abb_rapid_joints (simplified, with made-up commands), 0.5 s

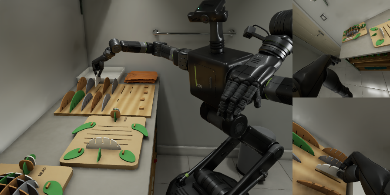R joints 95 94 -77 94 66 -63 39, 467 -623 914, 8 -5 -100, 83 -55 9, 0, tips 15 39 125, 16 54 126, 6 44 69, -10 41 61, -22 40 56. L joints 25 95 31 103 97 -98 16, 377 470 1110, 0 0 -100, -100 0 0, 96, tips 15 12 123, 21 -106 124, 4 -106 125, -13 -107 122, -28 -104 102. Torso joints 181. Base. Camera 818 863 1362, -39 -84 -38, -90 43 -1
T_ROB_R: MoveAbsJ [95.0,93.6,-77.4,94.1,65.9,-63.2,38.6], v10, fine, tool0;
T_ROB_R: g_MoveTo 0.0;
T_ROB_R: Set_thumb [15.3,39.2,124.8];
T_ROB_R: Set_index [16.4,54.0,126.2];
T_ROB_R: Set_middle [6.3,43.8,69.2];
T_ROB_R: Set_ring [-10.0,40.5,61.2];
T_ROB_R: Set_little [-21.7,40.0,55.6];
T_ROB_L: MoveAbsJ [24.8,95.1,30.7,103.0,96.8,-97.6,15.8], v10, fine, tool0;
T_ROB_L: g_MoveTo 96.0;
T_ROB_L: Set_thumb [15.0,12.0,123.1];
T_ROB_L: Set_index [21.1,-105.6,124.2];
T_ROB_L: Set_middle [4.0,-106.2,125.3];
T_ROB_L: Set_ring [-12.6,-106.9,121.5];
T_ROB_L: Set_little [-28.2,-104.4,102.2];
Set_torso [181.1];
Set_base [0.0,0.0,0.0];

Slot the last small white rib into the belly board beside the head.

T_ROB_R: MoveAbsJ [96.0,90.3,-71.6,105.3,71.4,-67.8,32.3], v300, fine, tool0;
T_ROB_R: Set_thumb [16.2,45.7,122.9];
T_ROB_R: Set_index [17.5,47.5,124.2];
T_ROB_R: Set_middle [6.2,43.8,69.6];
T_ROB_R: Set_ring [-10.1,40.8,60.8];
T_ROB_R: Set_little [-21.5,40.2,55.5];
Set_base [0.1,0.1,0.0];
